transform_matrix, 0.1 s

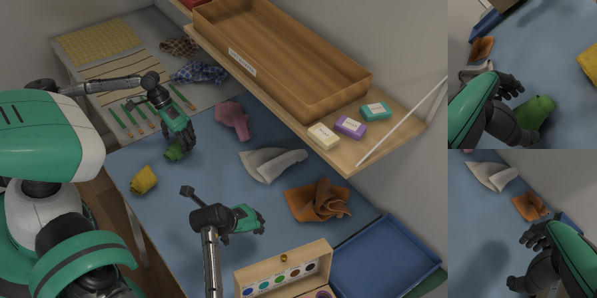R 441 -208 129, 1 0 -100, 99 11 1, 60, tips 15 9 124, 21 84 125, 4 84 125, -13 85 121, -27 87 109. L 497 209 56, 1 -2 -100, -21 98 -2, 71, tips 15 -3 124, 21 -90 125, 4 -90 125, -12 -90 122, -27 -90 109. Base. Camera 79 -652 1092, 38 54 -75, 82 -57 1
right matrix: -0.113 0.994 0.006 0.441 0.994 0.113 -0.001 -0.208 -0.002 0.006 -1.000 0.129; gripper: 0.060; thumb: 0.015 0.009 0.124; index: 0.021 0.084 0.125; middle: 0.004 0.084 0.125; ring: -0.013 0.085 0.121; little: -0.027 0.087 0.109
left matrix: -0.977 -0.213 0.010 0.497 -0.213 0.977 -0.017 0.209 -0.006 -0.019 -1.000 0.056; gripper: 0.071; thumb: 0.015 -0.003 0.124; index: 0.021 -0.090 0.125; middle: 0.004 -0.090 0.125; ring: -0.012 -0.090 0.122; little: -0.027 -0.090 0.109
base: 0.000 0.000 0.000

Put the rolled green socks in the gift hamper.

right middle: 0.004 0.085 0.125
left matrix: -0.977 -0.213 -0.014 0.497 -0.213 0.975 0.063 0.205 0.000 0.065 -0.998 0.054; gripper: 0.067; thumb: 0.015 -0.007 0.124; index: 0.021 -0.088 0.125; middle: 0.004 -0.088 0.125; ring: -0.012 -0.088 0.122; little: -0.028 -0.090 0.109
